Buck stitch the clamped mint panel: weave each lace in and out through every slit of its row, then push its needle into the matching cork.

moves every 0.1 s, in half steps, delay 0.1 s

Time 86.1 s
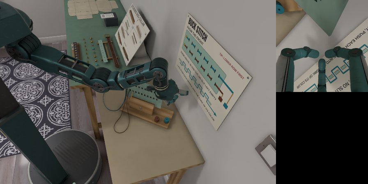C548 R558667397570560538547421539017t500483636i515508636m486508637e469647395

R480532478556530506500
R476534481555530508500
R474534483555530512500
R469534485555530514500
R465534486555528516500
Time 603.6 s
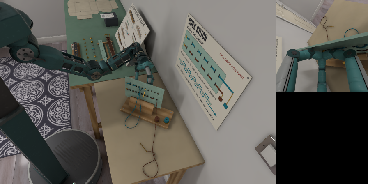C548 R522675416519555419474583550000t500492636i507504636m493504636e449674443

Rt500492501m493504501
Ri507504502
Rt500498500i507504502
hold
R496500498i506503502
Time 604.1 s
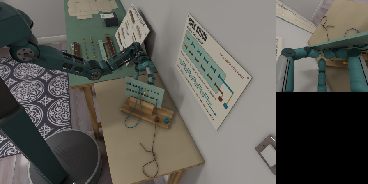C548 R522675416519555419474583550014t500484637i513507635m486508636e449674443

hold
R496500498i505503503
R499502506
R502504514i505503503
R506502521
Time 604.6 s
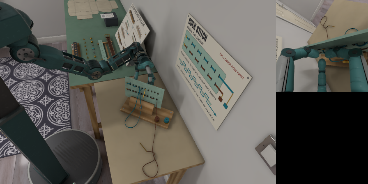C548 R522675417519555419475583550017t500484636i516509637m486508636e449674444

R505498525i501501501
R505490531i497499499
R507482533504502498500
R519474514511504491500i497498499
R534468487522508484500i498499499
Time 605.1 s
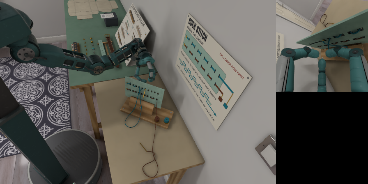C548 R524673424519556420476582552017t500483636i516509637m486508636e452668448

R548460465533514477500
R557452456539518472500
R560450446544522468500
R559452440548522467500
R553458435550524467500
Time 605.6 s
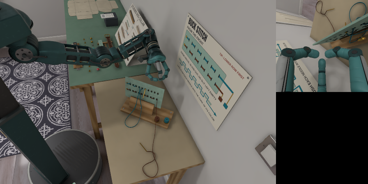C548 R538662414523575438504563578016t500483636i514508637m486508636e464651443

R547466437552526469500
R541478436552526469500
R535488439551526471500
R528502445553526475500
R523510450555526478500
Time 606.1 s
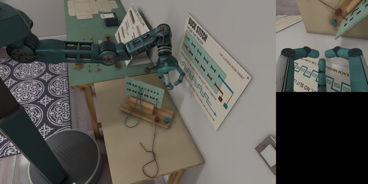C548 R550656398536589470537516592016t500483636i514508637m486508636e474632426

R519520458556528480500
R514528463556528482500
R509534471556528484500
R505542476556528488500
R504542482557530490500
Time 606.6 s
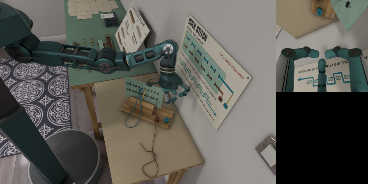C548 R554664389548588505558464573016t500483636i514508637m486508636e475628407

R499544488557530492500
R497544494557530494500
R494544497557530496500
R492540501557530498500
R488538503559530498500
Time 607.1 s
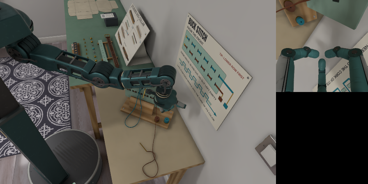C548 R554675387558574532570434527016t500483636i514508637m486508636e472634392

R485536504558530502500
R483534504558530504500
R481530506558530506500
R479528506557528510500
R477524508557526512500
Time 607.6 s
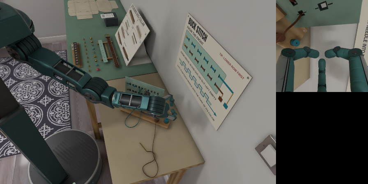C548 R550684389568555548572437470016t500483636i514508637m486508636e464648383

R475522507557526514500
R473518509557526516500
R473514509556524518500
R469514511558520520500
R467512511558518522500
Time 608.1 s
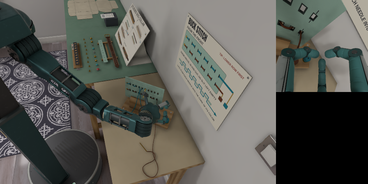C548 R544688391574539556566476429016t500483636i514508637m486508636e456661379

R463508510558514524500
R461506512558510524500
R458502514558506526500
R456498517559504528500
R454494517557498530500
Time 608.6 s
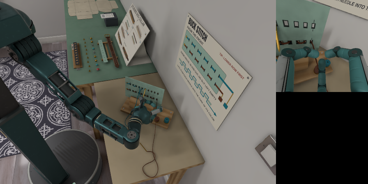C548 R533689395572525565557532424016t500483636i514508637m486508636e447672379

R452492519557494530500
R450488519553488528500
R450488519549484527500
R456486515542484523500
R462486514534484518500
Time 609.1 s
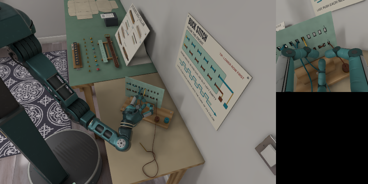C548 R520686400561508579547576456016t500483636i514508637m486508636e440681382

R473488509525488513500
R481492506515490510500
R490496503508494505500
hold
hold
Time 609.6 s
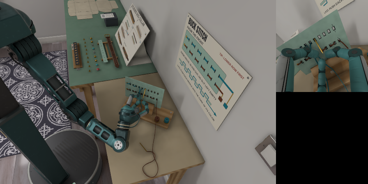C548 R514684401554500584542587473016t500483636i514508637m486508636e437684383

hold
R502498500500504504500
R504498500499506510500
R504498500498508518500
R504496500499510524500
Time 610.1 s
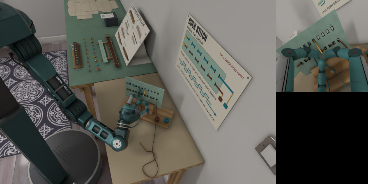C548 R515684401556504583537588471016t500483636i514508637m486508636e435685384

R504494500499512528500
R502492502499514530500
R500492502499516532500
R500490502498518534500
R498490504499518532500
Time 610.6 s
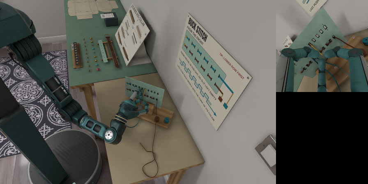C548 R516682402562522575507594467016t500483636i514508637m486508636e428692389

R495490506499518532500
R495488506499518532500
R497488506499520530500
R497488508499522530500
R497488508499522530500
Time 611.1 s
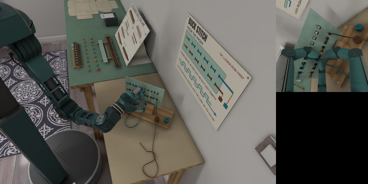C548 R515680402565542563473591467016t500483636i514508637m486508636e422696393

R497488510499520528500
R497490510499520526500
R497492510500518522500
R499494506500516518500
R506496501501510512500
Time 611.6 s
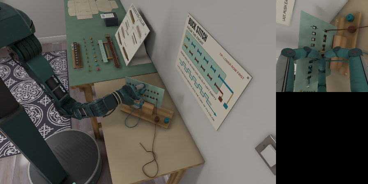C548 R515678404564558551447581474016t500483636i514508637m486508636e422697396

R514498498
R520508502500502502500
R519516510
R506514517
R496512518
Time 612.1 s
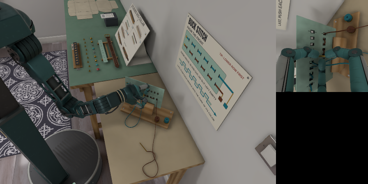C548 R519680406563560549443579476016t500483636i514508637m486508636e424696397

R501512514
R509514511
hold
R504502502
hold
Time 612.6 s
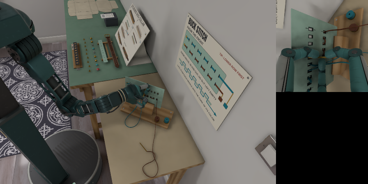C548 R519682408563560549443579476016t500484636i514508637m486508636e422697399

hold
hold
hold
hold
hold
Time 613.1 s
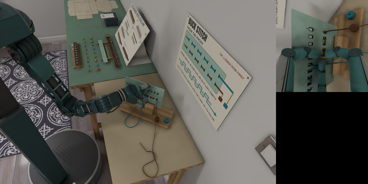C548 R519682408563560549443579476016t500484636i514508637m486508636e423697399

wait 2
Rt500504500i496497500m504498500
hold
Rt500505500i496497500m504497500
Rt500504500i495497500m504497500
Rt500504500m504497500
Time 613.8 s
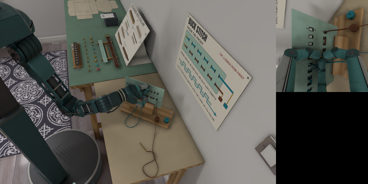C548 R519682409563560549443579476007t500489636i510506637m490506637e423697399

Rt500504500i495497499m500500499
Rt500505500i494497499m500500499
Rt500505500i494497499
Rt500505500i494497499
Rt500506499i494496498
Rt500504497i494497495m504498497
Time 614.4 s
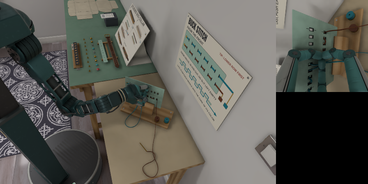C548 R519682408563560549443579476001t500493638i507504639m489506637e423697399

Rt500506495i492495493m507496496
R500508498
R495512489t500507495i491495493m508496495
R494518483i490494492
R494516481t500508495m509495494
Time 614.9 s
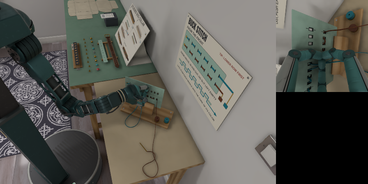C548 R519683407563560549443579476000t500494638i506504639m490506637e422697399

R496510485t500508494i489494491m510495493
R497504494t500509494i488493491
Rt500509493i488493490m511494492
Rt500510493i487493489m511493491
Rt500510492i487492488m512493490
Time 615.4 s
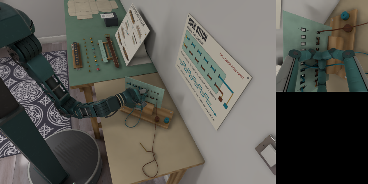C548 R518685405563560549443579476000t500494638i506503639m490506637e421698398

Rt500511492i486492488m513493490
Ri485492487m513492489
Rt500511491m514492489
hold
hold
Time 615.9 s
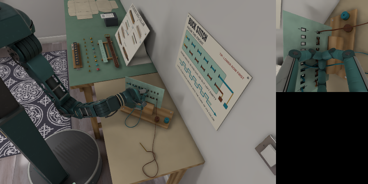C548 R518685405563560549443579476000t500494638i506503639m490506637e421698398

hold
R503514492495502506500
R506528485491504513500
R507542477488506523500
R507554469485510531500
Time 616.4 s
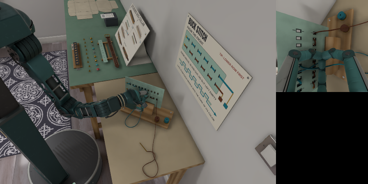C548 R518688403561565546439575475000t500494638i506503638m490506637e422697398

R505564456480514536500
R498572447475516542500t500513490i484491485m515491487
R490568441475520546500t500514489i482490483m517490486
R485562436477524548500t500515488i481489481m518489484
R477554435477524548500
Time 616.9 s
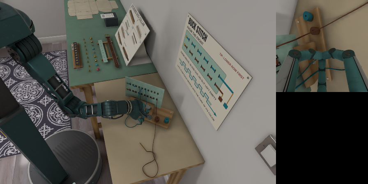C548 R518706390539589525415545473000t500494638i506503638m490506637e428694396

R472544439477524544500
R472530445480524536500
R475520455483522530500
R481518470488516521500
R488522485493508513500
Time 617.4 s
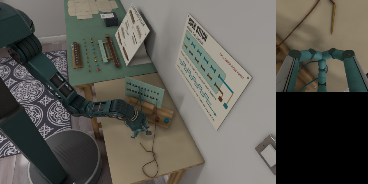C548 R510717374506600504401506489000t500494638i506503638m490506637e435690394

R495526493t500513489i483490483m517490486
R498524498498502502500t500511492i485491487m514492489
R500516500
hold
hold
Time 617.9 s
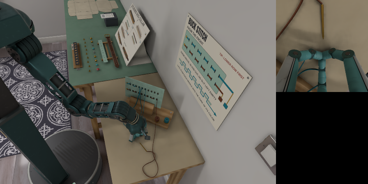C548 R508723372500600500400500493000t500494638i506503638m490506637e435690395

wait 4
Rt500509492i487493488m512493490
Rt500502495i495497493m506497494
Rt500493499i505503497m499501498
Rt500490500i508505499m496502500
Rt500492501m495503501
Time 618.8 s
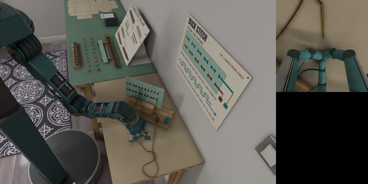C548 R508723372500600500400500493002t500492636i507504637m490506636e435690395

Rm496502501
Ri502501500m499501500
hold
R500492500500498500500
R500482500500496500500
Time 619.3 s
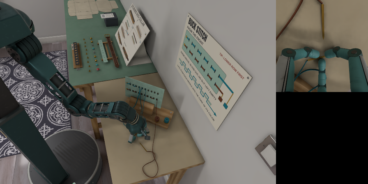C548 R508723372500600500400500493016t500484637i514508637m486508637e435690395

R500478502500486500500
R500484504500474500500
R501490506500460500500
R501492506500450500500
R501490508500442500500
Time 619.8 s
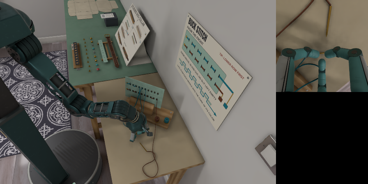C548 R508719373500600500403500475016t500484637i514508636m486508637e436688393

R501488508502438500500
R501488508502438500500
R501490508500440500500
R501492508500446500500
R501492506500454500500
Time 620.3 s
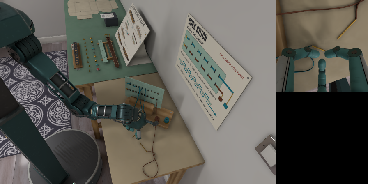C548 R509716375500600500431500427016t500484637i514508636m486508637e441683389

R502494504502464500500
R502496504502474500500
R500496502500486500500
hold
hold
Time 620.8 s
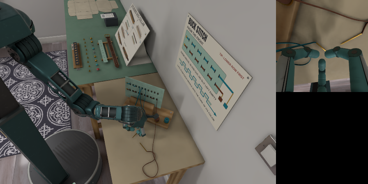C548 R509715376501600500456500410016t500484637i514508636m486508637e445679387

hold
R500504500500494502500
R502510500500490502500
R502514502500484500500
R502516502500480500500
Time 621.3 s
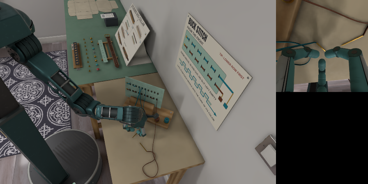C548 R509716376500600500461500408016t500484637i514508636m486508637e446679387

R504516502500478500500
R504514502500480500500
R502514502500484500500
R500514500500490500500
R500516500
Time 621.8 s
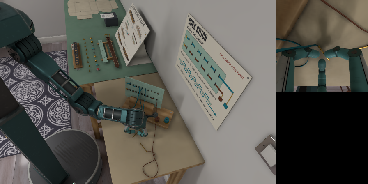C548 R510720377500600500477500403016t500484637i514508636m486508637e447677387

R502516502
R505512507
R509506509
R507504509
R505506507
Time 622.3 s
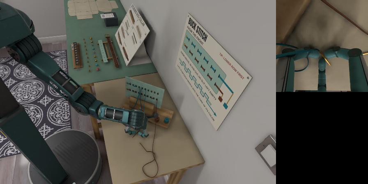C548 R511723378500600500478500402016t500484637i514508636m486508636e448677388

Rt500499500
hold
hold
Rt500504501i496498501m504498501
hold
Rt500504500i496498500m504498500
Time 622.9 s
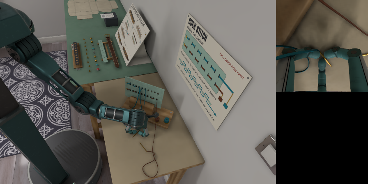C548 R512723378500600500478500402011t500486636i512507636m488507636e448676388

R500506502t500504500i496498500m504498500
Rt500504500i496498500m504498500
Rt500504500i500500501m504498500
Rt500505500m504497500
Rt500505500m505497500
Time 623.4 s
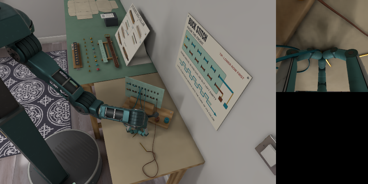C548 R512723379500600500478500402003t500491637i509505637m492505637e448676388

Rt500505500
Rt500506499m505497499
Rt500507498m506496498
Rt500506498
Rt500506498m507496498
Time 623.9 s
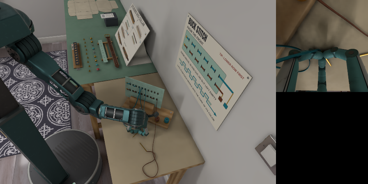C548 R512723379500600500478500402001t500494639i510506638m492504639e448676388

hold
Rt500507494i492496494m509495492
Rt500512490i486492489m515491486
Rt500516486i481489483m520488480
R498508498500500500500m519489483
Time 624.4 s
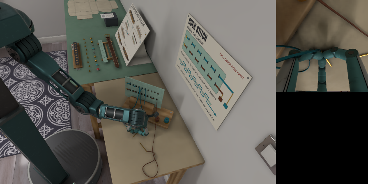C548 R512723379500600500478500402000t500494638i510506637m494504638e448676388

R498502498
R498492498
R500482500
R500476500
R500482500
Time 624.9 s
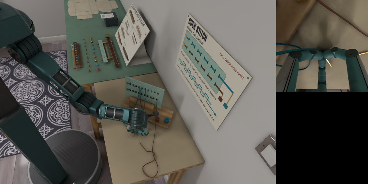C548 R512721379500600500478500402000t500495638i510506637m494504638e448676388

R500492500
hold
hold
hold
R507488489498498496500
R515476473495498489500
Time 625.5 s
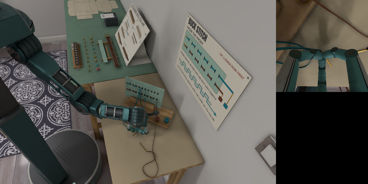C548 R512719379500600500478500402000t500495638i510506637m494503638e449676388

R523464456492498485500
R530452441488496481500
R536436427484494476500
R535426417481494472500
R533416413479496472500
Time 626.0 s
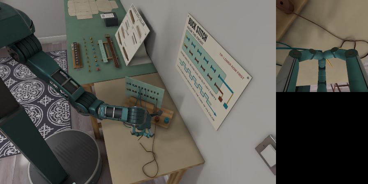C548 R519708366515598492481495402000t500495638i510506637m494503638e451670382

R529412413477496471500
R523410412475494473500
R517410413474494475500
R513404413474494475500
R509402416474496477500
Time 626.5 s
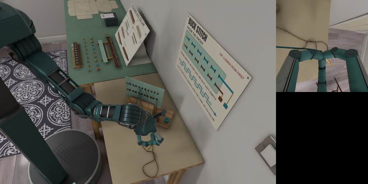C548 R527684342540588473483479404000t500495638i510506637m494503638e452661373

R502402420472496479500
R496400421470496479500
R490398423470496479500
R488396426470496481500
R481396430469496485500
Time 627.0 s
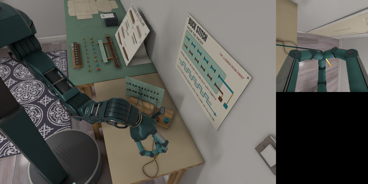C548 R527657319558568455481458411000t500495638i510506637m494503638e451651363

R477394431469496485500
R473392437467496484500
R468392440467498486500
R462390444467500488500
R459390447467498490500
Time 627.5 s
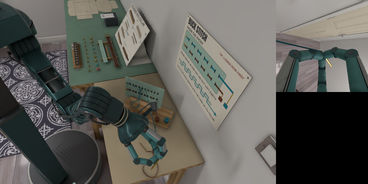C548 R521628301568544441476438426000t500495638i510506638m494503638e447640354

R457390453465498490500
R453390455463500492500
R448390460463500492500
R443390466464500494500
R439390471464502496500
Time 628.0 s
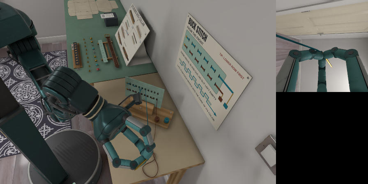C548 R509597288571518432471419449000t500495638i510506638m494503638e442629347

R438388475462502498500
R436390481462502498500
R433390487462504500500
R430392493460506502500
R428394498460506502500
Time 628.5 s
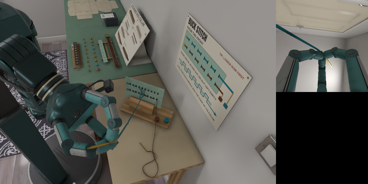C548 R492567282570493429470407479000t500495638i510506638m494503638e434616341

R429400503461506504500
R433408507465506504500
R443422506471506505500
R456436501477504504500
R473450487488502503500
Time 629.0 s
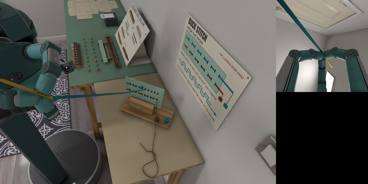C548 R474541283567472432473405513000t500495638i510506638m494503638e425605337

R483458472
R489470471
R490478479
R494480483
R494482485
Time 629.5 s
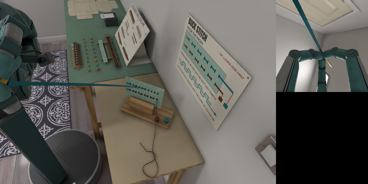C548 R470531277567469433475405518000t500495638i510506638m494503638e419595337

R495490489
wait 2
R496498496
hold
R496508496e500508500
R494524495e500524500
